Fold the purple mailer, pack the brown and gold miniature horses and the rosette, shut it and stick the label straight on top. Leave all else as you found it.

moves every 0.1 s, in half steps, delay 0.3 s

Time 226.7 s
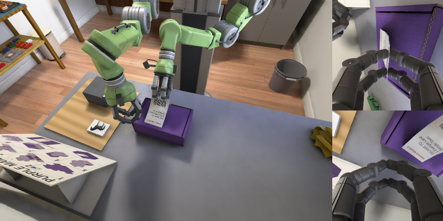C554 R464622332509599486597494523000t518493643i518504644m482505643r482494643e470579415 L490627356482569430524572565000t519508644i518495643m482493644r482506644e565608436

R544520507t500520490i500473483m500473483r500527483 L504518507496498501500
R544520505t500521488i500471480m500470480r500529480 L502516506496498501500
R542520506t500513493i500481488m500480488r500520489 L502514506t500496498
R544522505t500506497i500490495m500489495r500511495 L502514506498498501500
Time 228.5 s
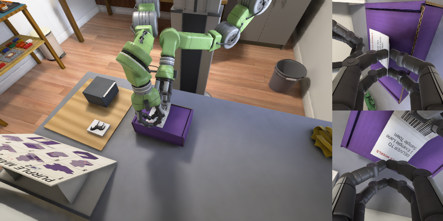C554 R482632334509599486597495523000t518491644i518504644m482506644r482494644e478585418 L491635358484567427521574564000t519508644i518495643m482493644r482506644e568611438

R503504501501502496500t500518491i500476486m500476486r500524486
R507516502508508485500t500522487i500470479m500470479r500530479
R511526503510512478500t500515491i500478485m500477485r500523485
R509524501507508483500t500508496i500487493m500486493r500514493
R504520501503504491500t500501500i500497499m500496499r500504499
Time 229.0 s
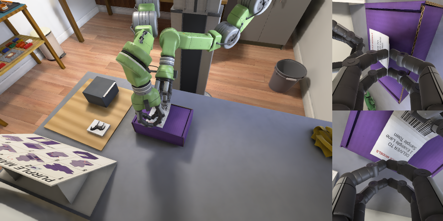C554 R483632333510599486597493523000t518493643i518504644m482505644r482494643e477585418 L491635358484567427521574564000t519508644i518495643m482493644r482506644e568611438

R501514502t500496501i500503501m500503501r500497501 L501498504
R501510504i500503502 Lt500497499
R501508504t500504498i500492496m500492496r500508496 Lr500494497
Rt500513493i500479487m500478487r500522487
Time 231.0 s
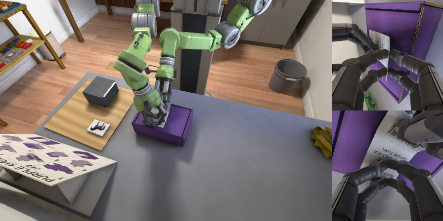C554 R486638339522597489596480521000t518496644i518505645m482505645r482495645e476587422 L491635358484567427521574564000t519508644i518495643m482493644r482506644e568611438

Rt500513493i500478487m500477487r500523487 Lt500502500i500498500m500498500r500502500
Rt500521488i500468478m500467478r500533478 Lt500502500i500497500m500497500r500502500
Ri500468478 Lt500503500i500497500m500497500r500503500
Rt500520489i500468479 Lt500500499i500499500m500499500r500500499
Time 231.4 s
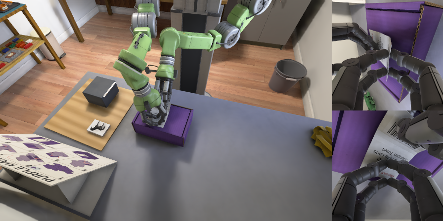C554 R486638339522597489596480520000t518493644i518506645m482506645r482494645e476587422 L491634358484567427521574564000t519509644i518494643m482493644r482508644e567611437

Rr500532479 L501496502t500506500i500493501m500494501r500507500
Rt500520489 L501496502502500499500t500512501i500489502m500490502r500513501
Ri500467479m500467478 Lt500514502i500489502m500489502r500515502
L501496502502500499500t500511502i500492502r500513502
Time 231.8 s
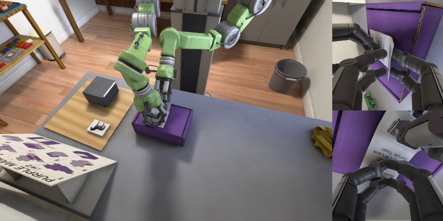C554 R486638338522597489596480520000t518496643i518505644m482505645r482495644e476587422 L491634358484567427521574564005t519512644i518491643m482490644r482510644e567611437

Rt500521489r500533479 L501496504502500499500m500496501r500509501
Ri500466478 L502496506504500499500t500502500i500500501m500501500r500502500
L502496508t500494498i500506498m500507498r500491498
L503496510504500499500t500489497i500512496m500512496r500485496
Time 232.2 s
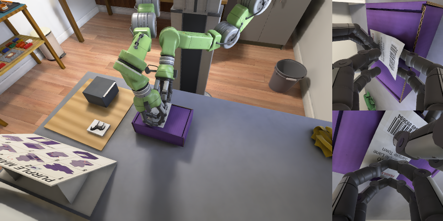C554 R486638338522597489596480520000t518496643i518505645m482505645r482495644e476587422 L491634357485567428521574564030t519526647i518480646m482480646r482525646e567610437

Lt500490497i500512496m500512496r500486496
Lt500501501i500493502m500492502r500504501
Lr500510503
Li500489503r500511503
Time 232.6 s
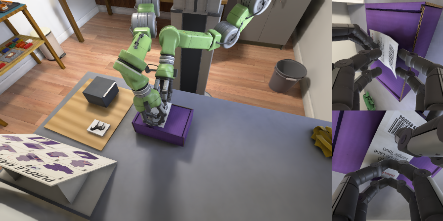C554 R486638338522597489596480520000t519497644i518506645m482505645r482496645e476587422 L491634358485569429521572566021t519522645i518485644m482485644r482519646e567610437

Lt500502501r500507501
L504498505
R501514504 L510498512504500499500
L510498512r500498499
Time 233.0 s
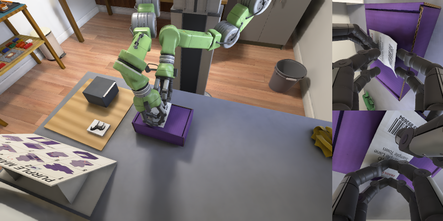C554 R486638338522597489596480520000t518497644i518506645m482505645r482496645e476587421 L491634358485569429521572566027t519522646i518479646m482479646r482523647e567610437

R501514502 Lr500497499
Lr500497499
Lr500498500
hold
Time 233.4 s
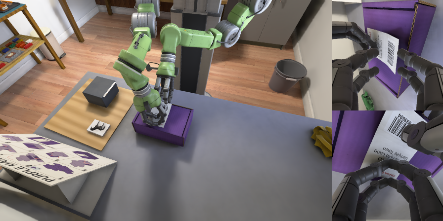C554 R486638338522597489596480520000t518497644i518506646m482505645r482496645e476587421 L493633360485571431522571567030t519523647i518477647m482477646r482526647e568610438

L500500500
R501514504
L499502498
hold
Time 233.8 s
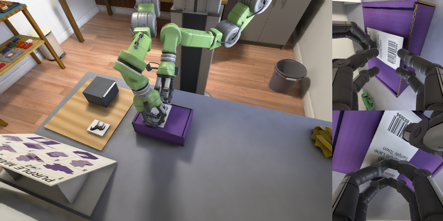C554 R486638338522597489596480520000t519497644i518506646m482505645r482496645e476587421 L493633360486571431522571567030t519523647i518477647m482477646r482523647e568610438

hold
L503496503
L514488517
L528478529
L548470533
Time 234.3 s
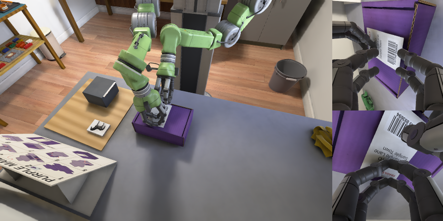C554 R486638338522597489596480520000t519497644i518506646m482505645r482496645e476587421 L493634360486571431522571567030t519523647i518477647m482477646r482523647e568610438

R501510504 L564466524502500499500t500503500i500497500m500497500r500503500
R501498504 L572468502510502499500t500508500i500491500m500491500r500509500
R502484508501504502500 L574474481516502497500t500513500i500486500m500486500r500514500
R507478523507522508500 L571476465520504496500t500511500i500488500m500488500r500512500
